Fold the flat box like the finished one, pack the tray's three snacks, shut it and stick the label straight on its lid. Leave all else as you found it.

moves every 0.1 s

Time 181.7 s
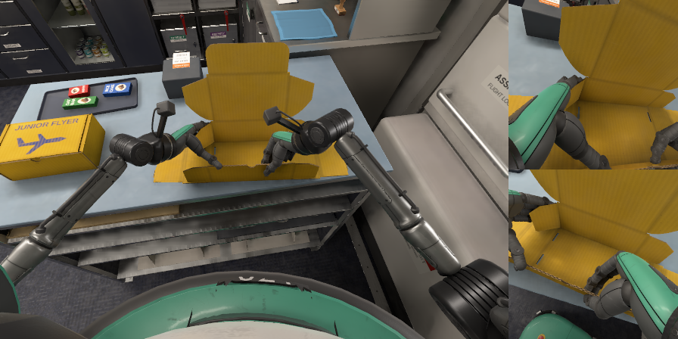C558 R507628332458586469491529595000t515533623i521545622m506547624r490543556l478542551e578595256 L476627347580561501522474406096t515532610i522370608m504373611r487373608l470378587e404591247 E504556

L503508494504501501500i499504503
Ri498492495 L502509496504501501500r500499500
L502509497503501501500t497499501i499506504
Ri498493496 L502509498503501501500t495498501m500502501
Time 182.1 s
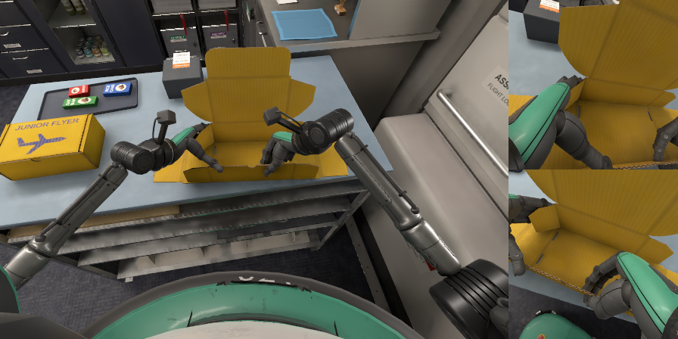C558 R507628332459586470491529595000t515532623i524544621m506546624r490543556l478542551e578595256 L476628346579561505522480404096t521536608i521371608m504372611r487373608l470377587e404591245 E504556

Ri497498499 Lt493497502i499506504
Lt492496503i499506504m500502501
Ri497495497 Lt491495503i500506504m500502501
Ri498493496 Lt490494504i500507504
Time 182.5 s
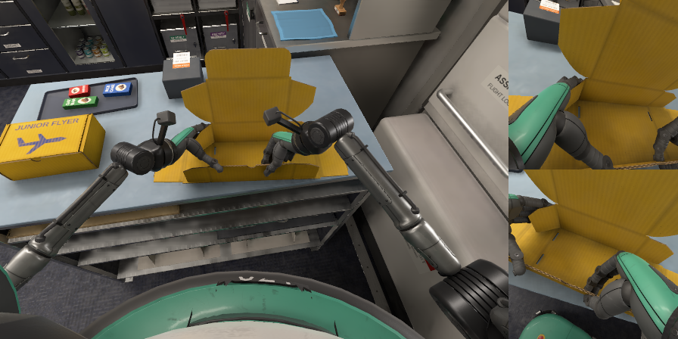C558 R507628332459586470491529595000t515533623i521545621m506547624r490543556l478542551e578595256 L476628346579561505522480404096t521536608i521372610m504373611r487373608l470377587e404591245 E504556

Ri498492496m498488493 Lt489494504
Rt502522492i499495498 Lt488493504
Rt501512497i500509503m498490491r500500501 Lt486493504
Rt500487504i500533508m499487473r500498502l500499501 Lt485492505
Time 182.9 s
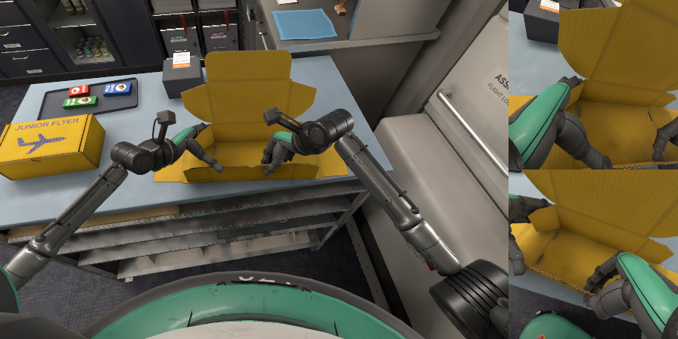C558 R507628332459586470491529595000t514532623i522545622m506546623r490543556l478542551e578595256 L476628346579561505522480404096t520535608i521374610m504374612r487373608l470377587e404591245 E504556

Rt499467502i496550505m499492458r500498506l501499504 Lt484492505
Rt499460499i493549499m500498456r500499506l501498506 Lt484491505
Rt501471497i494531495r500499505l501498507 Lt483490505m500499500
R500499500t502483497i496516496m501504492r500500502 Lt483490505
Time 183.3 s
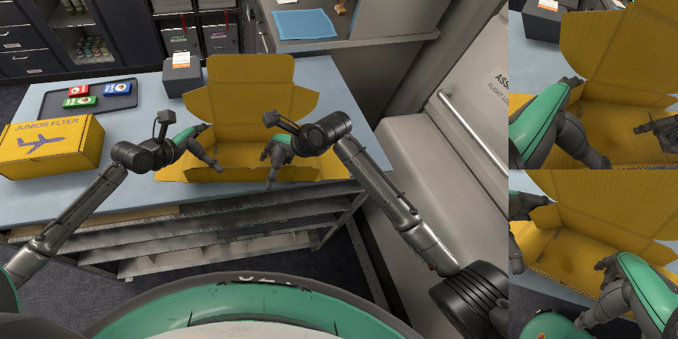C558 R507629332459586469490530595065t514492624i516602625m506542576r490541563l479539558e578596255 L477628345579561504521479404096t518535608i521376611m504374612r487373608l470377586e404591245 E504556

Rm501502497r500500502 Lt483489505i500503502
Rr500500502l500500501 Li500502502
Rm500501499r500500502l500500501
Rr500500502
